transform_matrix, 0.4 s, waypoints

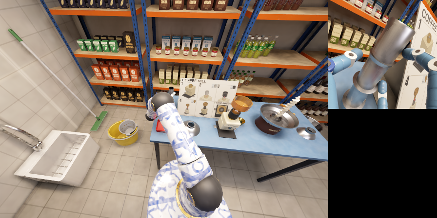R 705 -21 133, 71 -70 0, -70 -71 0, 75, tips 0 -46 146, 40 23 146, -40 23 146. Base. Camera 19 140 753, 67 -10 -74, -14 -99 0
matrix: -0.001 -0.704 0.710 0.705 -0.002 -0.710 -0.704 -0.021 1.000 -0.003 -0.001 0.133; gripper: 0.075; thumb: 0.000 -0.046 0.146; index: 0.040 0.023 0.146; middle: -0.040 0.023 0.146
base: 0.000 0.000 0.000

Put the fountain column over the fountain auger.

matrix: -0.001 -0.702 0.712 0.707 -0.004 -0.712 -0.702 -0.023 1.000 -0.003 -0.002 0.133; gripper: 0.059; thumb: 0.000 -0.037 0.147; index: 0.033 0.019 0.146; middle: -0.033 0.019 0.146
